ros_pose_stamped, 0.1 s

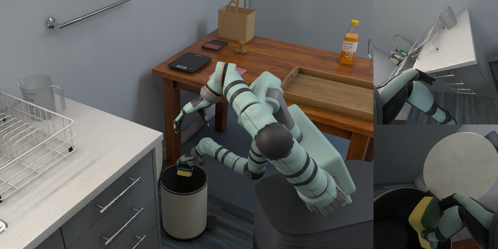R 427 -585 397, 7 -3 -100, 88 -46 8, 43, tips 13 10 105, 18 66 105, 4 66 106. L 509 -41 1021, 0 0 -100, -100 0 0, 81, tips 13 10 103, 18 -89 104, 3 -90 105. Camera 754 1033 1747, -17 -82 -54, -98 21 -1
right_pose: {position: {x: 0.4270, y: -0.5853, z: 0.3966}, orientation: {x: 0.855, y: 0.517, z: 0.023, w: 0.031}}
right_gripper: {position: 0.0432}
right_thumb: {thumb_x: 0.0127, thumb_y: 0.0100, thumb_z: 0.1046}
right_index: {index_x: 0.0180, index_y: 0.0657, index_z: 0.1055}
right_middle: {middle_x: 0.0039, middle_y: 0.0660, middle_z: 0.1056}
left_pose: {position: {x: 0.5094, y: -0.0414, z: 1.0212}, orientation: {x: -0.707, y: 0.707, z: 0.000, w: 0.000}}
left_gripper: {position: 0.0806}
left_thumb: {thumb_x: 0.0127, thumb_y: 0.0103, thumb_z: 0.1033}
left_index: {index_x: 0.0178, index_y: -0.0890, index_z: 0.1043}
left_middle: {middle_x: 0.0034, middle_y: -0.0895, middle_z: 0.1052}

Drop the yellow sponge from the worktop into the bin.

right_pose: {position: {x: 0.4266, y: -0.5856, z: 0.3928}, orientation: {x: 0.857, y: 0.514, z: 0.019, w: 0.028}}
right_gripper: {position: 0.0286}
right_thumb: {thumb_x: 0.0128, thumb_y: 0.0152, thumb_z: 0.1044}
right_index: {index_x: 0.0180, index_y: 0.0636, index_z: 0.1055}
right_middle: {middle_x: 0.0039, middle_y: 0.0637, middle_z: 0.1046}
left_pose: {position: {x: 0.5092, y: -0.0414, z: 1.0214}, orientation: {x: -0.707, y: 0.707, z: 0.000, w: 0.000}}
